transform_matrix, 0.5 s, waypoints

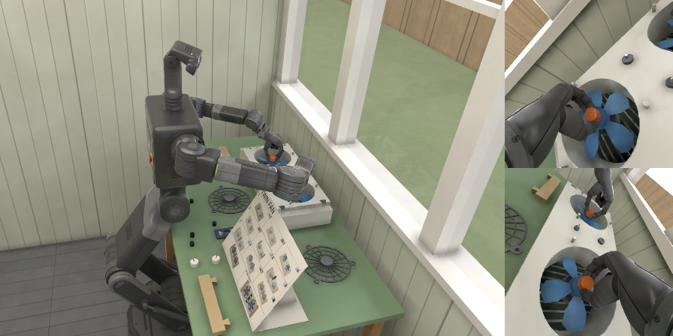R 495 -24 900, 0 -1 -100, 31 95 0, 23, tips 14 28 124, 23 66 125, 6 65 125, -10 40 63, -21 39 57. L 495 258 900, 0 0 -100, -99 14 0, 22, tips 15 -27 123, 23 -66 125, 6 -64 124, -10 -40 63, -21 -39 57. Base. Camera -201 -1441 2006, 28 79 -54, 95 -29 6
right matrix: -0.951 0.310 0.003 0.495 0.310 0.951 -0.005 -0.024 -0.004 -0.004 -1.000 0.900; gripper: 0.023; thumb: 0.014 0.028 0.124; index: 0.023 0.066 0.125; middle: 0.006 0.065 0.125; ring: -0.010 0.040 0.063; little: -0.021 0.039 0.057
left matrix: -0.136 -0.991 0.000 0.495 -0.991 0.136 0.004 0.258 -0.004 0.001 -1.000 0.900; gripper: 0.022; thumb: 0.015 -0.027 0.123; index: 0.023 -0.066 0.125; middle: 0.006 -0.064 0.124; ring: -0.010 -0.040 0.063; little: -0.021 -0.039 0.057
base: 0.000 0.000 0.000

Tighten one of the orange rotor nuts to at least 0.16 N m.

right matrix: -0.606 0.795 0.004 0.496 0.795 0.606 -0.003 -0.024 -0.005 0.002 -1.000 0.898; gripper: 0.008; thumb: 0.018 0.045 0.119; index: 0.022 0.057 0.122; middle: 0.006 0.058 0.122; ring: -0.009 0.041 0.057; little: -0.021 0.040 0.053
left matrix: -0.654 -0.756 -0.002 0.495 -0.756 0.654 0.001 0.258 0.000 0.002 -1.000 0.899; gripper: 0.008; thumb: 0.017 -0.046 0.119; index: 0.022 -0.055 0.123; middle: 0.006 -0.056 0.122; ring: -0.010 -0.040 0.058; little: -0.021 -0.040 0.053
